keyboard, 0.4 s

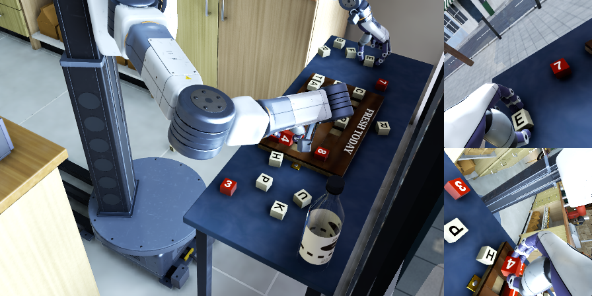R 183 749 830, 19 92 34, -86 0 51, 26, tips 15 26 124, 24 67 125, 7 67 125, -10 42 57, -22 41 51. L 514 807 1279, 0 100 0, -95 0 30, 39, tips 15 -20 124, 23 -74 126, 6 -74 125, -10 -40 65, -21 -39 59. Base. Camera 1588, 2 69 72, 100 -3 0

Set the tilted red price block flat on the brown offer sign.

R> a49 f4 s22 k25 j15 x15 thumb 0 3 -1 index 0 -3 -1 middle 0 -2 -1 ring -1 1 -1 L> x1
